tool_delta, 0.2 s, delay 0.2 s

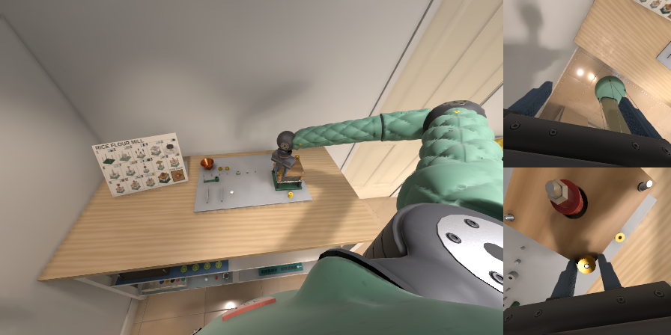R 159 656 620, 0 100 0, 77 0 -64, 35. L -731 177 148, 0 100 0, 90 0 44, 110. Base. Head -26 45. Camera 810, 0 71 71, 100 0 0

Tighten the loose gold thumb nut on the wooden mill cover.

R500499500500500404500 L500500500 B500500500
